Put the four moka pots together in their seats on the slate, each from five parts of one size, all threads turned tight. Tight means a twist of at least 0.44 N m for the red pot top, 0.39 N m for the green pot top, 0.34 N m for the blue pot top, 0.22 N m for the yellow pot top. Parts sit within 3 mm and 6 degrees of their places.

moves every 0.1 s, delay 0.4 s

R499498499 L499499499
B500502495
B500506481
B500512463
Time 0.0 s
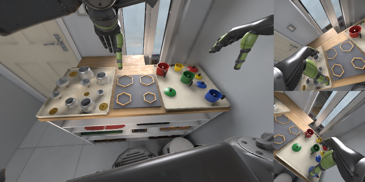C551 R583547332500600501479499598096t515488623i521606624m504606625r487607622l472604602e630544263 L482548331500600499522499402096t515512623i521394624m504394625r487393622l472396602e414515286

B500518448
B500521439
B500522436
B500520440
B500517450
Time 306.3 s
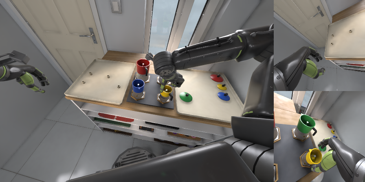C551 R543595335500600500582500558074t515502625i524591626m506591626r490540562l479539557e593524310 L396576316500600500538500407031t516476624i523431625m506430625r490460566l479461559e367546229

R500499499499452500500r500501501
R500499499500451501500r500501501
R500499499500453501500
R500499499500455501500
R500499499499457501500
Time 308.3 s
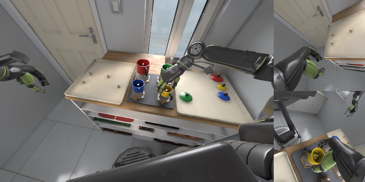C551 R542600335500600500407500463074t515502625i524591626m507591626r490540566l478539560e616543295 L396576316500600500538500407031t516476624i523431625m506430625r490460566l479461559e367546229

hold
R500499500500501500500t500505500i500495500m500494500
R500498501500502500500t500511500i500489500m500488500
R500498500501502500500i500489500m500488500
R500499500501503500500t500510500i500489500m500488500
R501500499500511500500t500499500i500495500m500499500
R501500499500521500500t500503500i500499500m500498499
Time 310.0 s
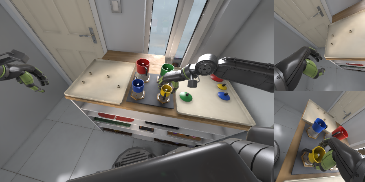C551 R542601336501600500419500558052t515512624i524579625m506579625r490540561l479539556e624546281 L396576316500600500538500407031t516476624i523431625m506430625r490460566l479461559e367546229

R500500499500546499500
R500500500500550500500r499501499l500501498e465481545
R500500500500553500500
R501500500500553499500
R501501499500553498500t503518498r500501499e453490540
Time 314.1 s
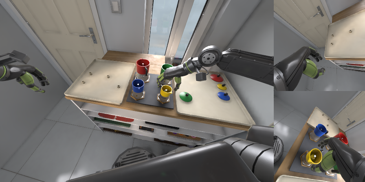C551 R542595336501600500402501521074t515502624i524591626m506592625r490541566l479539559e622543286 L396576316500600500538500407031t516476624i523431625m506430625r490460566l479461559e367546229

R501518498500488500500
R501511499500494500500
R500504499
hold
hold
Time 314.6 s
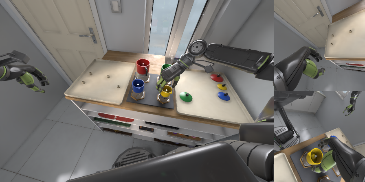C551 R542598336500600500406500466074t515502624i524591626m506592625r490541566l479539559e616543295 L396576316500600500538500407031t516476624i523431625m506430625r490460566l479461559e367546229

R502500499500501500500t500503500i500499500m500498500
R502500499500502500500t500512500i500489500m500488500
R501500499500502500500t500512500
R501499499501503500500t500511500i500489500m500488500
R501499499501510500500t500499500i500501500m500500499
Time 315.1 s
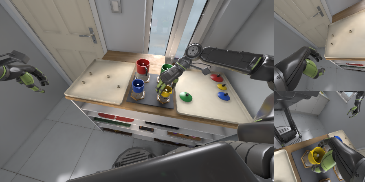C551 R542602336500600500408500461074t515502624i524591626m506592625r490541566l479539559e615544296 L396576316500600500538500407031t516476624i523431625m506430625r490460566l479461559e367546229

R500500499500520500500t501506500i500499500m500499500r500500499
R501500499500533500500t501513499i499496500m500496499r500500497l501500497
R501500499500543499500t501517498i499493499m500493499
R500500499500545500500m500492498r500500497
R500500499501543500500t502517498i499489499m500489498r500500497l501501498
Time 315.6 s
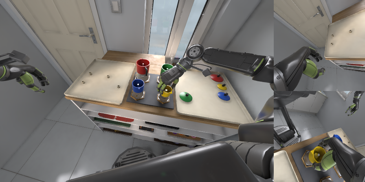C551 R543602336500600501405500469055t514511625i524581626m506581626r490541566l479539559e616544294 L396576316500600500538500407031t516476624i523431625m506430625r490460566l479461559e367546229

R500500499501540500500l501501498
R500500499500539499500i499490499r500500497l500500498
R500500499500539499500l500500498
R500500499500540500500r500501497l500500498
R500500500501542500500
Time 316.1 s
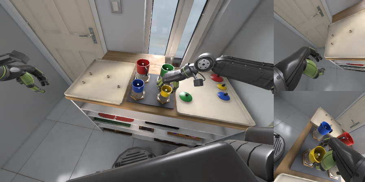C551 R542602336500600501411500545052t514514624i524581625m506580625r490541561l479540555e625547281 L396576316500600500538500407031t516476624i523431625m506430625r490460566l479461559e367546229

R500500500501543500500e485489526
R500500500501547500500t504518497r499501498l500501499
R501500500500551499500
R501500500500552499500e458485548
R501500500500553499500r500501499l500501499
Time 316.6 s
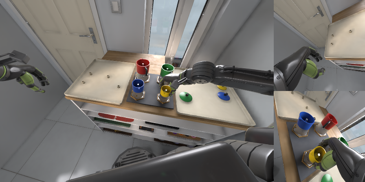C551 R542602336500600500457500590052t513513624i524580625m506580625r490541558l479540553e623547284 L396576316500600500538500407031t516476624i523431625m506430625r490460566l479461559e367546229

R501500500500554499500e454486539
R501500500500552499500e454477530
R501500500500543498500e461473520
R501499500500532498500e472480512
R502500499500519499500
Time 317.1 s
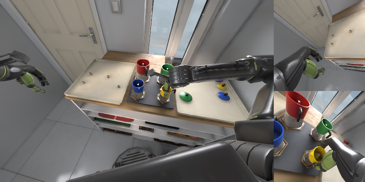C551 R542603336499600500546500589052t514513624i524580625m506579625r490542556l478541551e606540305 L396576316500600500538500407031t516476624i523431625m506430625r490460566l479461559e367546229

R502500499
hold
hold
Rt503516498i499493499m500493498
R501499500500499499500t501507500i499497500m500497500
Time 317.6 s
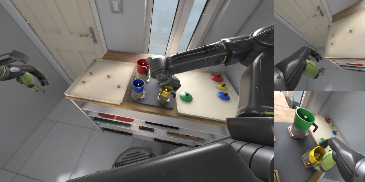C551 R543603336500600501592500540052t514513624i524580625m506579625r490543556l478542551e590530314 L396576316500600500538500407031t516476624i523431625m506430625r490460566l479461559e368546229

Rt500499500i500501500m500501500
R501499500500499500500t500497500i500503500m500503500
R501498499t500496500i500505500m500505500
R501495499t501490500i500511500m500512500r500500503l500499503
R501485499500496500500t501492500i500509500m500509500r500499504
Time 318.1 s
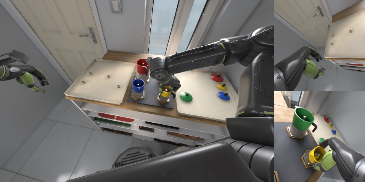C551 R543602336500600500592500540053t514512624i524580625m506580625r490543556l478542551e589530314 L396576316500600500538500407031t516476624i523431625m506430625r490460566l479461559e367546229

R501477499500492500500t501495500r500498507l501498506e504481491
R501481499500487500500e504476488
R501490499500482500500r500500504l500500503
R501496499500474500500r500500502l500500502
R501499500500466500500r500500502l500500502
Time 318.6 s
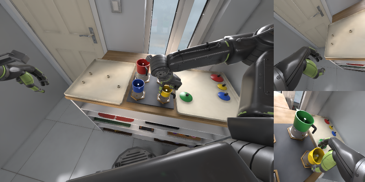C551 R543598336500600500590500544074t515502624i524591625m506591625r490542559l478541554e590529313 L396576316500600500538500407031t516476624i523431625m506430625r490460566l479461559e367546229

R501500500499459500500
R501499499499453500500r500500502
R500499498500450500500r500499501
R500499498500450500500
R500500499499452500500
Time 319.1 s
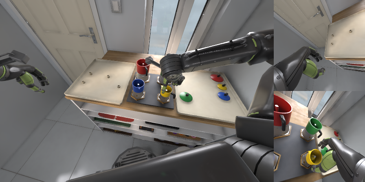C551 R543595336500600500559500581075t515502624i524591625m506591625r490541565l478539559e598524306 L396576316500600500538500407031t516476624i523431625m506430625r490460566l479461559e367546229

R500500500499453501500e525521466
R500500500500456501500
R501499499500459501500
R501499499499461501500
R501499500499461501500
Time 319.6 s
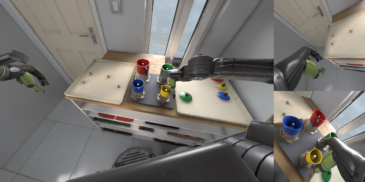C551 R542595336501600499473501596075t515502624i524591625m506591625r490540566l478539559e619537289 L396576316500600500538500407031t516476624i523431625m506430625r490460566l479461559e367546229

R501499500500460501500
R500499500500459500500e494504514
R500499499500456500500
R500499498500455501500
R499498499500458501500
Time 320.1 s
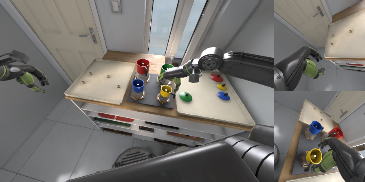C551 R542595336500600500414500552075t515502624i524591625m506591625r490540566l478539559e624543281 L396576316500600500538500407031t516476624i523431625m506430625r490460566l479461559e367546229

R499504499500465501500
R500515499500476501500
R500519498500485500500
R501513498500493499500
R501506499501497500500
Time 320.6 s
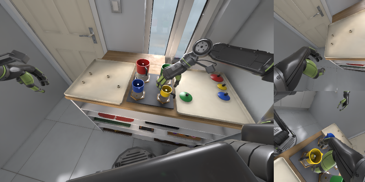C551 R542595336500600500403500477075t515502624i524591625m506591625r490540566l478539559e618543291 L396576316500600500538500407031t516476624i523431625m506430625r490460566l479461559e367546229

hold
R500500499500500500500
R500499499
hold
R501499499500501500500t500512500i500489500m500489500
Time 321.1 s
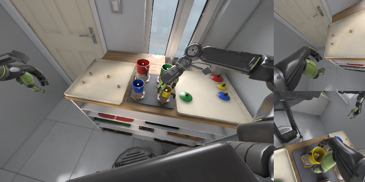C551 R542602336500600500409500458075t515502624i524591625m506591625r490540566l478539559e614545297 L396576316500600500538500407031t516476624i523431625m506430625r490460566l479461559e367546229

R501498499500502500500t500513500i500488500m500488500
Rt500512500i500488500m500488500
R500499499501501500500t500510500m500494500
R500499499500506500500i499497500m500497499r500500499
R501500499500514500500t501519497i498492499m500492498r500500497l501500498
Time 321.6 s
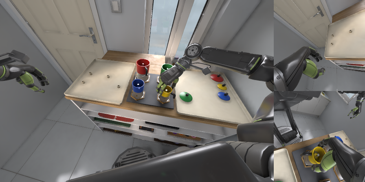C551 R542602336500600500409500459063t515507624i524586626m506586625r490540566l478539559e614545297 L396576316500600500538500407031t516476624i523431625m506430625r490460566l479461559e367546229

R501501499500526500500t503529494i498487498m500487496
R501502499501538499500r500500497l501500497e517502475
R501502499501545499500t503530493i498483497m500485496r500500497
R500502499500544500500t503529494r500500497l500500498
R500502499500541500500m500485497r500500497l500500498
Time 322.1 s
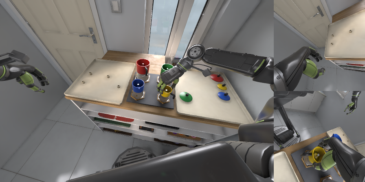C551 R543602336500600500403500474052t515513624i524581626m506580625r490540564l479539558e616545294 L396576316500600500538500407031t516476624i523431625m506430625r490460566l479461559e367546229

R501503499500539499500
R501503499500539499500t503530493i498485498r500501497l500501498
R500503499500539499500
R500503499501540499500l500501498
R500502500501542500500e489492519
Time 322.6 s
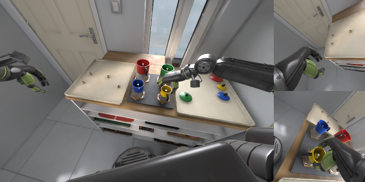C551 R542602336500600500413500549051t515513624i524580625m506579625r490540560l479540555e624547282 L396576316500600500538500407031t516476624i523431625m506430625r490460566l479461559e367546229

R500502500500545500500r499501499l500501498
R501503500500549499500
R501503500500551499500
R501502500500546499500t505530494r500501499e461487543
R502503500500540499500
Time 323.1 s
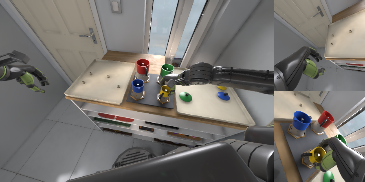C551 R542602336499600500469500595051t514513624i524579625m506579625r490541557l478541552e623546285 L396576316500600500538500407031t516476624i523431625m506430625r490460566l479461559e367546229

R503503500500533499500t512530494r500502499
R503502499500527499500
R502502500500520499500t515530494
R501502500499514499500t517530494
R501501500499508499500t520530494i497486498
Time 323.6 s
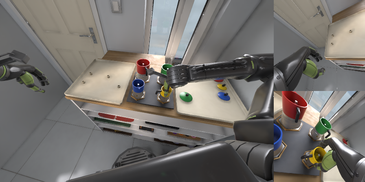C551 R542602336499600501547500588051t508514624i525579625m506580625r490542556l478542551e607540304 L396576316500600500538500407031t516476624i523431625m506430625r490460566l479461559e367546229

Rt522530494m498485496
R500501501500503499500
Rt523531493i496484497
hold
Rt516522497i497489498m500491498
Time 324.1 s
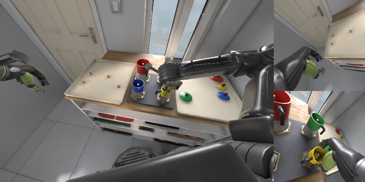C551 R543603336500600500567500574049t505515623i526579625m506579625r490543556l478542551e600540310 L396576316500600500538500407031t516476624i523431625m506430625r490460566l479461559e367546229

R500501501500501499500t505506500i499497500m500498500
Rt500499500i500501500m500501500
R500501501500501500500t500497500i500503500m500503500
R500500501t501494500i500505500m500505500
R501498500t506488501i499512500m501513500r500499502l500499501
R501496499t509489501i499508500m501510500r500498506l501498505e498494500
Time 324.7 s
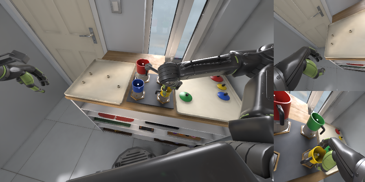C551 R543603336500600500567500574050t506514623i526579625m505578625r490543556l478542551e600540310 L396576316500600500538500407031t516476624i523431625m506430625r490460566l479461559e367546229

R501491498t508495501i498505500m501506500r500498504l500498504e498490499
R501487498t504501500i499500500m501500500r500498506e498489498
R501486499r500499505l501498503e499487497
R501488499t501502500l501499503e499488497
R500492499
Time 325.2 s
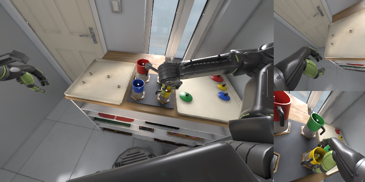C551 R543602336500600500568500573074t512501624i525590625m505590625r490541560l478540554e600539310 L396576316500600500538500407031t516476624i523431625m506430625r490460566l479461559e367546229

Rr500500501l500500501
Rr500500501l500500501
hold
R503498500t500508500i500493500m500493500l500501502
R508491502t500513500i500488500m500488500
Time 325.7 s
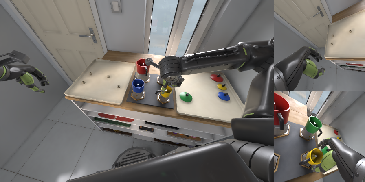C551 R543597336500600500568500573072t515503624i524590625m506590625r490540565l479538558e599533309 L396576316500600500538500407031t516476624i523431625m506430625r490460566l479461559e367546229

R515485505t500512500i500489500m500488500
R529487511t500511500i500488500m500488500
R542494516t500510500i500489500m500490500
R550500520t500508500i500494500m500495500
R552503521t500502500i500496500m500496500e530515467
R552505521t500499500m500499500e526515468
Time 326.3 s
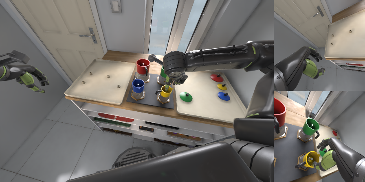C551 R547593338500600500568500574048t515515624i524579626m506578625r490540566l478539560e603533306 L396576316500600500538500407031t516476624i523431625m506430625r490460566l479461559e367546229

R551505521t500504499i499496499m500496499r500500499l501500499e521515471
R550505520500499500500t500500499i500499500m500499500r501500500l501500500e517515474
R550504521t500505499i500498499m500497499r500500499l500500499e513514478
R551504521t500500501i500502500m500501500r500500501l500500501e510510481
R551504521l500500501
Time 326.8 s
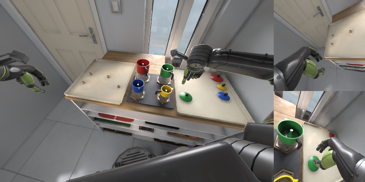C551 R574594349500600500568500574032t515522624i524569626m506570625r490540566l478539560e619540289 L396576316500600500538500407031t516476624i523431625m506430625r490460566l479461559e367546229

R550503520l501500500
R550504521
R550504521501499500500
R549504521
R550504522
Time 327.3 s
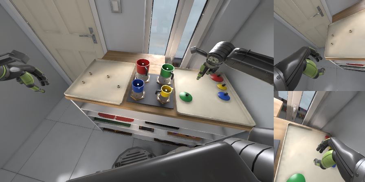C551 R601597361500600499567500574029t515525625i524569625m506568625r490540566l479539560e626546278 L396576316500600500538500407031t516476624i523431625m506430625r490460566l479461559e367546229

R549504522
R549504522e491492517
R548504522e488492524
R545504521501499500500
R540509519
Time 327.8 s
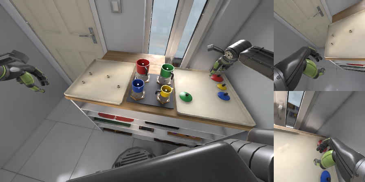C551 R632600375500600500566500575029t515525625i523569625m506569625r490540567l479539560e625548280 L396576316500600500538500407031t516476624i523431625m506430625r490460566l479461559e367546229

R529513515
R517516509
R506511504501500500500
R500505501
hold
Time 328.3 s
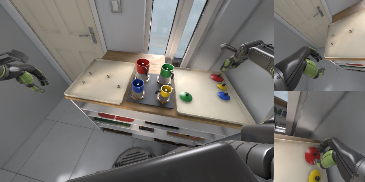C551 R654603384500600499566500575029t515525625i523569625m506569625r490540567l479539560e618546291 L396575316500600500538500407031t516476624i523431625m506430625r490460566l479461559e367546229

hold
hold
hold
hold
hold
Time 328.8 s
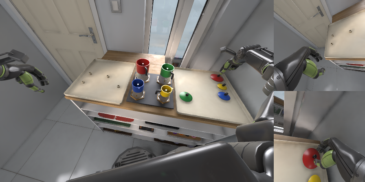C551 R658608386500600500566500575029t515525625i523569625m506569625r490540567l479539560e615549296 L396575316500600500538500407031t516476624i523431625m506430625r490460566l479461559e367546229

hold
R498498499
hold
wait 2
R501507498t500507499i500496500m500496500
R502515498
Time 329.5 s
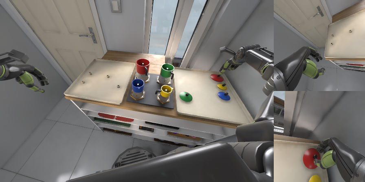C551 R657608386500600500566500575029t515525625i523569625m506569625r490540567l479539560e615549296 L396575316500600500538500407031t516476624i523431625m506430625r490460566l479461559e367546229

R501516498i500496500m500496500
R500511499t500503500i500496500m500496500
R500504499t500502500i500496500m500496500
Rt500502500i500496500m500496500
Rt500503500i500496500m500496500
Rt500503500i500496500m500496500
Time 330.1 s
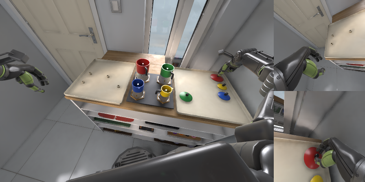C551 R658613386500600500566500575020t515531624i523566625m506565625r490540567l479539560e614551297 L396575316500600500538500407031t516476624i523431625m506430625r490460566l479461559e367546229

Rt500503500i500496500m500496500
Rt500499500i500495500m500501500
Rt500501500i500499500m500499500
R499497498t500506498i500499499m500498499r500500499l500500499
R498487498t501510497i499498498m500495498r500500497l500500497
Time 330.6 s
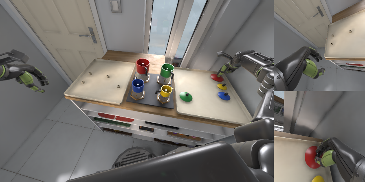C551 R658615386500600500566500575011t515533624i524560625m506560625r490540567l479539560e614552297 L396575316500600500538500407031t516476624i523431625m506430625r490460566l479461559e367546229

R495474499t501508498i499498499m500497499
R485467499i499497499m500496498r500500497
R474466498t500507498r500500497l500500497
R465469498500497500500t500508498i499496499m500495498r500500497e508483486
R459475498500492500500t500510497i499495499r500500497
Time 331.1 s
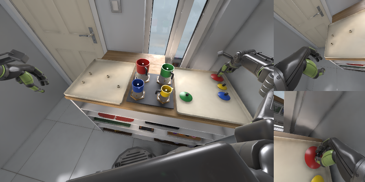C551 R658613385500600500566500575009t515534624i524558625m506559625r490540565l479539558e615551296 L396575316500600500538500407031t516476624i523431625m506430625r490460566l479461559e367546229

R454480499500488500500t501510497m499494498r500500497l501501498
R453483499500487500500l501501498
R450483499499487500500r500501497l500501498
R449484498499489501500
R448485498500490501500
